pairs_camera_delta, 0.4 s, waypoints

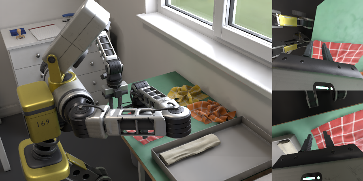R 26 175 1338, 4 86 51, -43 -44 79, 38. L -95 81 1498, 2 87 49, 90 -22 37, 30. Base. Camera 875, -5 -86 -50

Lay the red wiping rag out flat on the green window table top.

R: position x=+1 y=-1 z=-1 rotation rx=-0.1 ry=+0.4 rz=+0.3 grip=-4 | L: position x=+1 y=-1 z=+0 rotation rx=+0.3 ry=+0.1 rz=-0.3 | base forward=+0 left=+0 turn_left=+0.0
